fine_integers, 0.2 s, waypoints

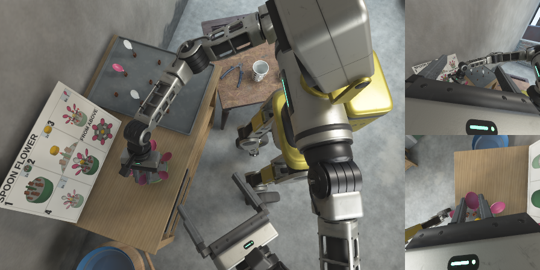R 530 120 167, 12 48 -87, 97 -25 0, 27. L 332 234 578, 43 -89 -16, -90 -40 -19, 110. Base. Camera 356 283 1113, -4 -29 -96, -99 12 0
52996,11970,16742,-21878,-16924,-5795,2733,33216,23419,57805,16109,-12448,15412,11000,0,0,0

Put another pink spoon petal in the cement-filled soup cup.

52942,12091,15741,-21772,-16933,-5846,1743,33221,23352,57822,16107,-12452,15410,11000,0,-2,1
